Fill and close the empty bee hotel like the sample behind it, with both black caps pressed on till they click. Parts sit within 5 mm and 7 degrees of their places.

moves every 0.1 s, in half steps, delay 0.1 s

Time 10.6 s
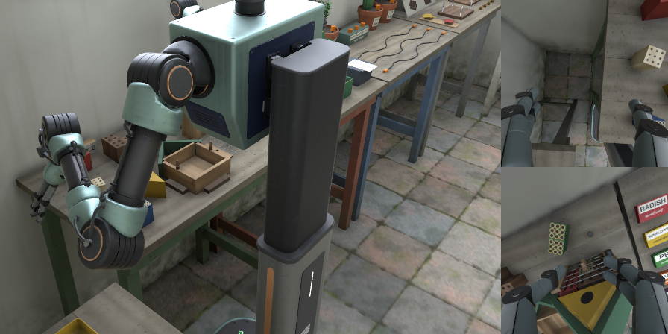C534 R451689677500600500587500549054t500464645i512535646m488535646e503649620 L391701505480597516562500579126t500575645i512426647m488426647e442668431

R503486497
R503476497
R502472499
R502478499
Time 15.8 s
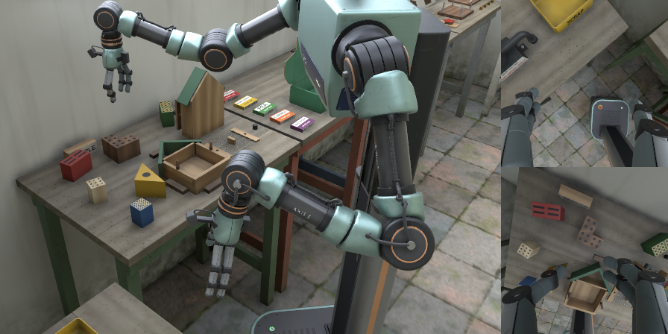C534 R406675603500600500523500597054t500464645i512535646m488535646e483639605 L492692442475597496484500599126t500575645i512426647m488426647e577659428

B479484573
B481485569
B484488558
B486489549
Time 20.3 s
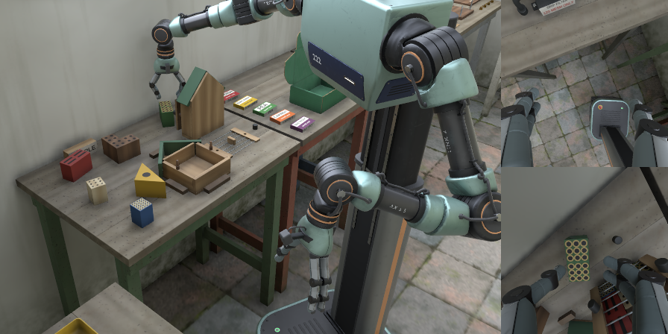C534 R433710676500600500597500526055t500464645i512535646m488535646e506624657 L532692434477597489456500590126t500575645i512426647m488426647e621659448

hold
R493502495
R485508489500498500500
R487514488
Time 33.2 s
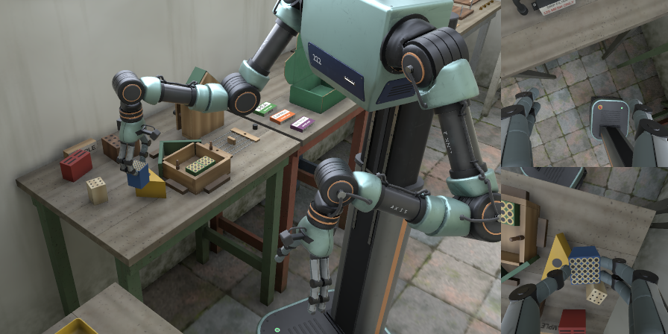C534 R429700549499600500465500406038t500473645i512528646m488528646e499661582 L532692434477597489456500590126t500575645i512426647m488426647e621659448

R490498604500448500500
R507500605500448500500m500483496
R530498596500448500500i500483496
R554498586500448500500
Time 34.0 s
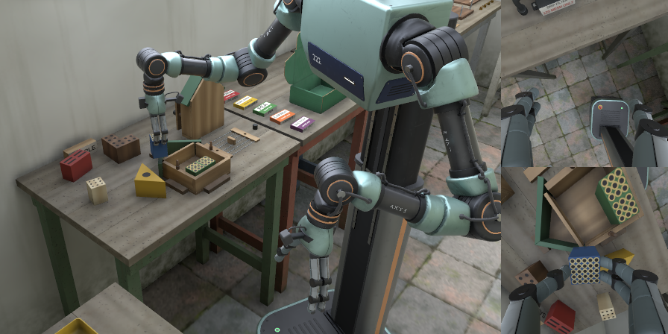C534 R440700586499600500540500408038t500473645i512528646m488528646e508658626 L532692434477597489456500590126t500575645i512426647m488426647e621659448

R605498520500452497500
R608498514499456498500
R608498512499466498500t500518494i500485496m500485496
R604498507499476498500
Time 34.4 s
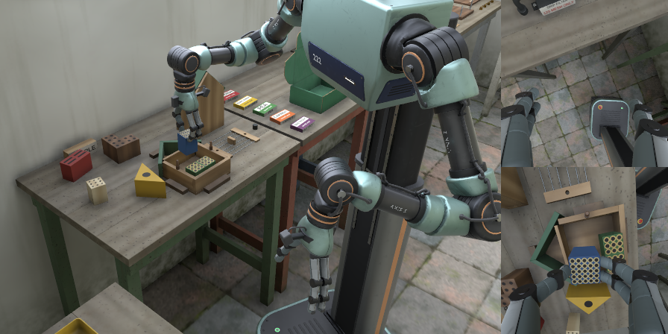C534 R462700591499600500570500428038t500473645i512528646m488528646e519648646 L532692434477597489456500590126t500575645i512426647m488426647e621659448

R582498503499488498500i500486496m500486496
R557498501
R528504499
R510508499
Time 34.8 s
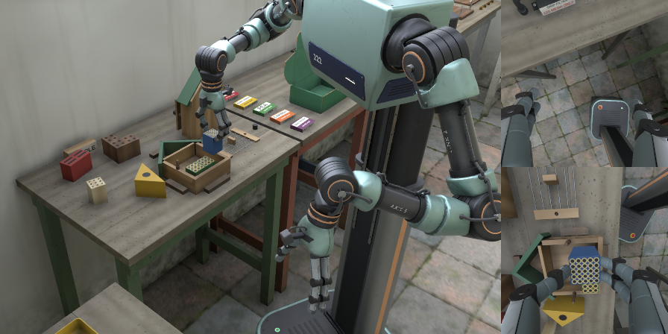C534 R480700592500600500578500437038t500473645i512528646m488528646e523635658 L532692434477597489456500590126t500575645i512426647m488426647e620660448

R501506502
R500502503
hold
hold
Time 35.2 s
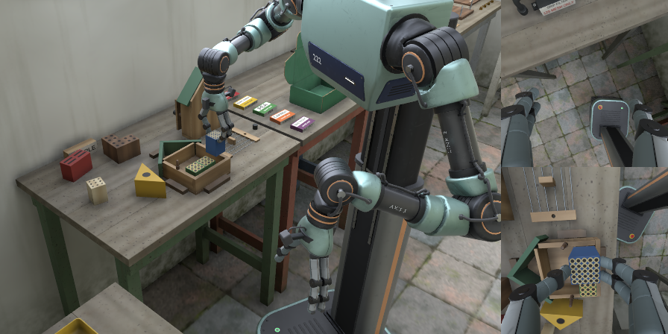C534 R481701592500600500577499437038t500473645i512528646m488528646e524635658 L532692434477597489456500590126t500575645i512426647m488426647e620660448

hold
R502504499502498499500
R502508499
R503510500
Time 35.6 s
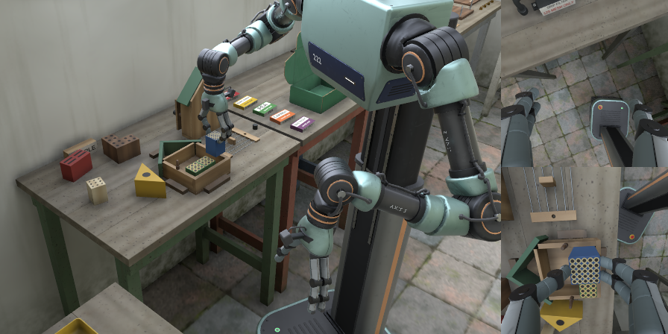C534 R481702592501600500578499437038t500473645i512528646m488528646e525637657 L532692434477597489456500590126t500575645i512426647m488426647e620659448

R503510500
R502508499
R499506496
R498506494
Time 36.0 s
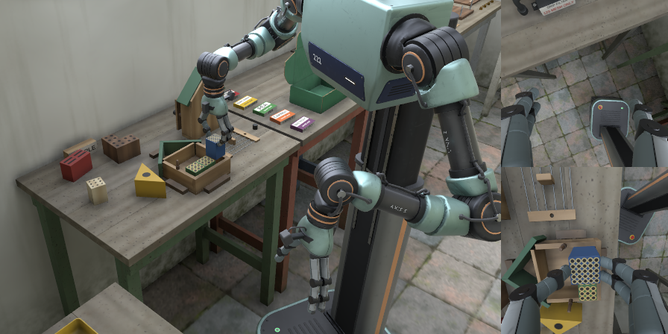C534 R481704592501600500578499437038t500473645i512528646m488528646e528642655 L532692434477597489456500590126t500575645i512426647m488426647e620659448

R498506494
R499508496
R500512500
R501518502
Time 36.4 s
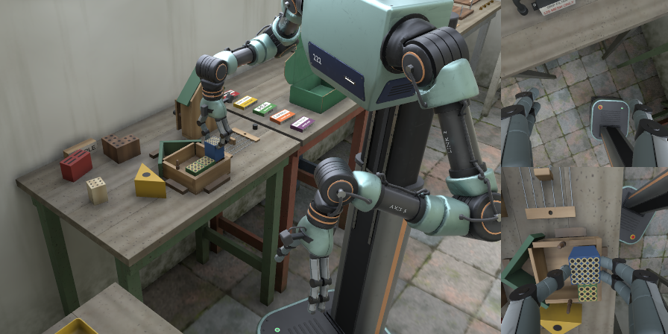C534 R480706591501600500578499437038t500473645i512528646m488528646e531646651 L532692434477597489456500590126t500575645i512426647m488426647e620659448

R501526502
R504534499
R506538500
R506536500
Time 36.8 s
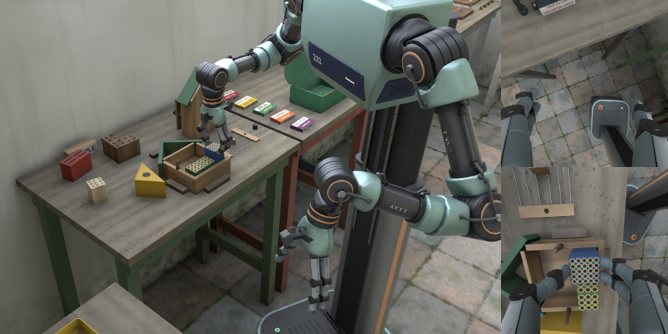C534 R480712591501600500578499437038t500473645i512528646m488528646e535651647 L532692434477597489456500590126t500575645i512426647m488426647e620659448

R507530502
R506518500
R503508500
R501504502
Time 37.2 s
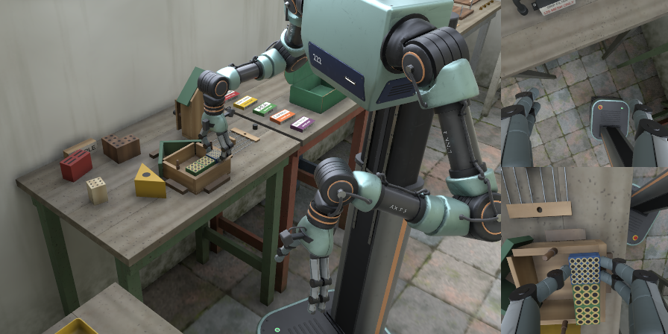C534 R481718591501600500578499437038t500473645i512528646m488528646e539655643 L532692434477597489456500590126t500575645i512426647m488426647e620659448

hold
R501498502
hold
Rt500514496i500489497m500489497
Rt500505499i500496499m500496499
R501496502t500499500i500501500m500501500
Rt500498500i500502500m500502500
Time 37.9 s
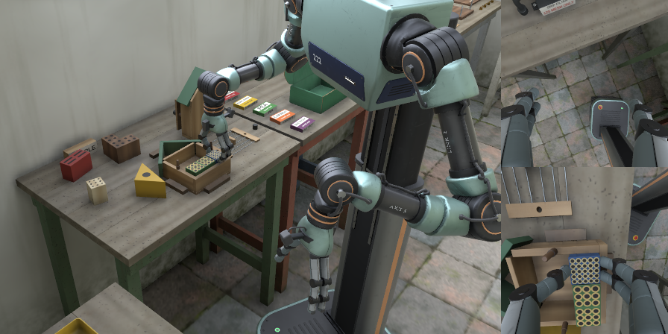C534 R480719591501600500578499437039t500472645i512529646m488529646e540655643 L532692434477597489456500590126t500575645i512426647m488426647e620660448

R503492500t500497500i500503500m500503500
R503476500t500496500i500504500m500504500
R496456498500502500500t500495500i500504500m500504500
R478442490501514502500t500489500i500510500m500510500
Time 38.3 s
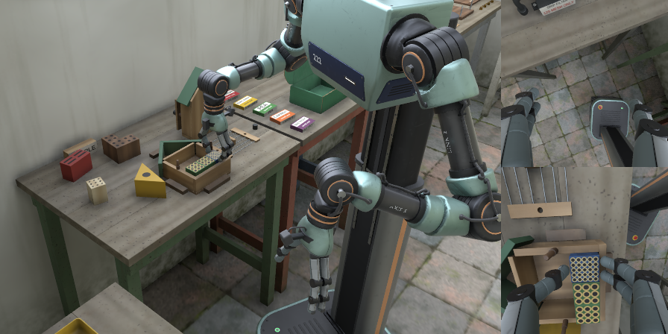C534 R481716591501600500578499437045t500469645i512531647m488531646e538654645 L532692434477597489456500590126t500575645i512426647m488426647e620660448

R458440479501532502500i500508500m500508500
R444450469500554500500
R437470465500568500500
R436482463500576500500
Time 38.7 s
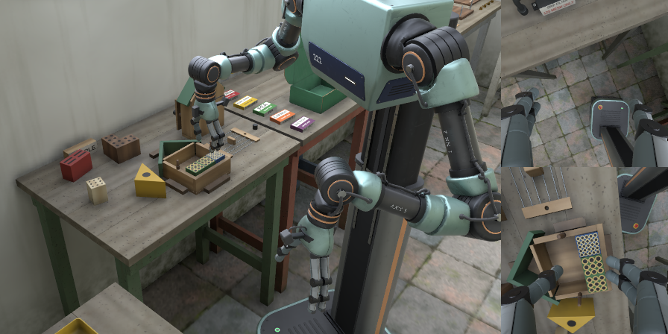C534 R473705587500600500562500422063t500459645i512540647m488540646e529655642 L532692434477597489456500590126t500575645i512426647m488426647e620659448

R433488463500580500500
R434492464500578500500
R434494464501580502500
R433496466501580502500
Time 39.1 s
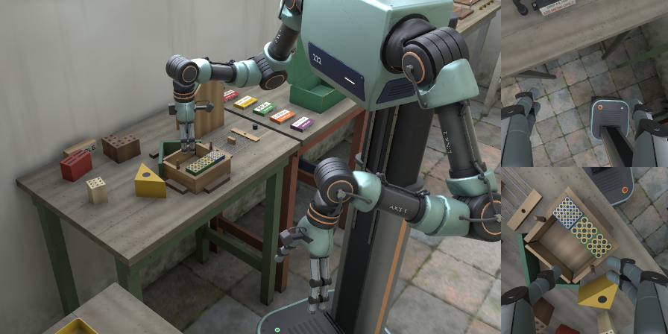C534 R459703579501600500511500401065t500458645i512540646m488540646e520664625 L532692434477597489456500590126t500575645i512426647m488426647e620659448

R433496466501578502500
R433498463500580500500
R433502463500576500500
R432512461500566503500
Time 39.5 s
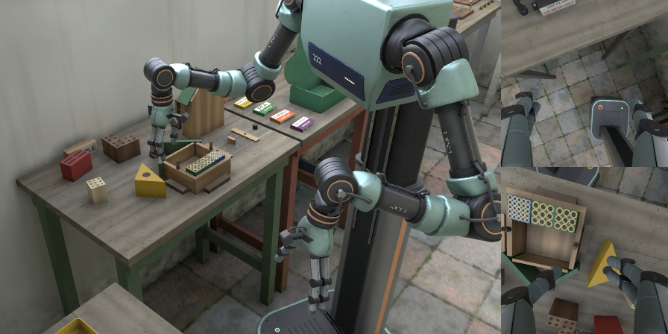C534 R444702572501600500455501411065t500458645i512540646m488540646e510666609 L532692434477597489456500590126t500575645i512426647m488426647e621659448

R434522464500552503500
R456532477501530502500
R477536488
R495524497498502501500
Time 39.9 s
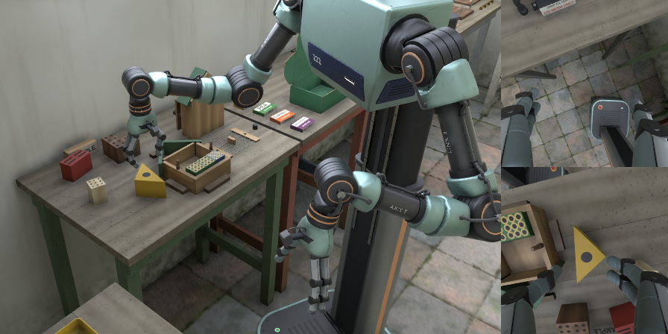C534 R431707564501600500425501434065t500458645i512540646m488540646e502663596 L532692434477597489456500590126t500575645i512426647m488426647e621659448

R498508501
hold
hold
hold
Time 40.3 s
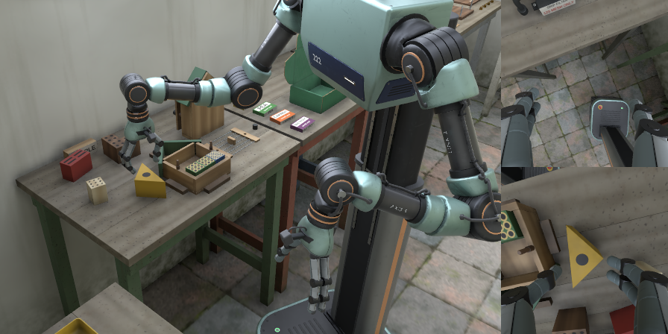C534 R430710564501600499424500435065t500458645i512540646m488540646e502663595 L532692434477597489456500590126t500575645i512426647m488426647e621659448

R503512503501500502500
R504526505
R505534503
R503536500
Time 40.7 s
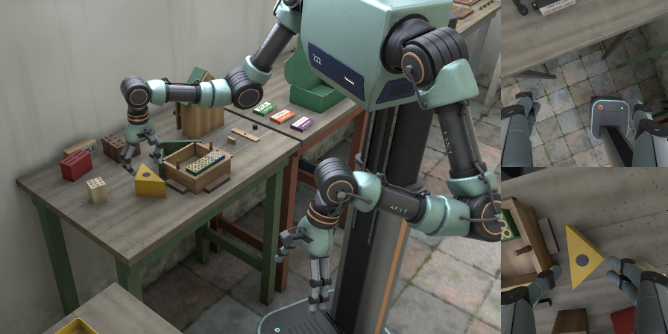C534 R430713564500600500424500435065t500458645i512540646m488540646e503664595 L532692434477597489456500590126t500575645i512426647m488426647e621659448

R501532502
R501524502t500504500i500496500m500496500
R501514502t500505500i500495500m500495500
R501506502t500505500i500495500
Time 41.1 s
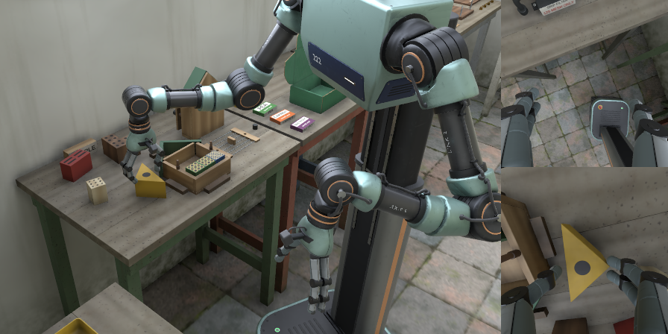C534 R430720564500600500424500435064t500459645i512540646m488540646e504664594 L532692434477597489456500590126t500575645i512426647m488426647e621659448

R501500502t500505500i500495500m500495500
Rt500505500i500495500m500495500
Rt500500501i500499500m500495500
Rt500512498i500491499m500492499
Rt500525493i500482496m500483496
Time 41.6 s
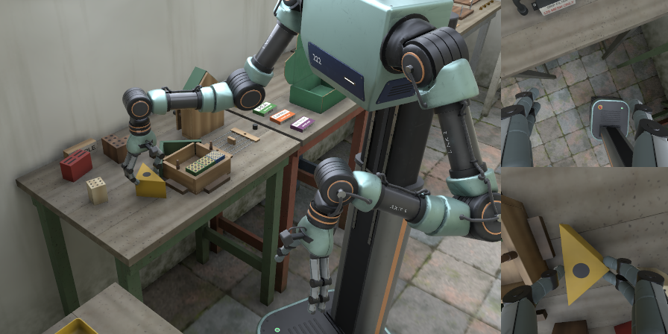C534 R430721564500600500424500435054t500463646i512535647m488534647e504664594 L532692434477597489456500590126t500575645i512426647m488426647e621659448

Rt500535487i500474493m500476493
R501496502t500529490i500477494m500478494
R501478502t500528491
R503454503501502502500t500525493i500478495m500479496
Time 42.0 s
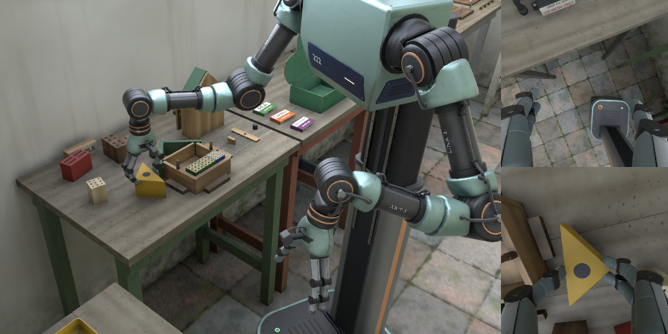C534 R430720564500600500424500435050t500467645i512534646m488533646e504664594 L532692434477597489456500590126t500575645i512426647m488426647e621659448

R502432506500518503500t500524493i500479495m500481496
R506424513500536500500t500523494i500480496
R512432532499554498500t500522494i500481496m500482496
R518448548500566500500t500521494
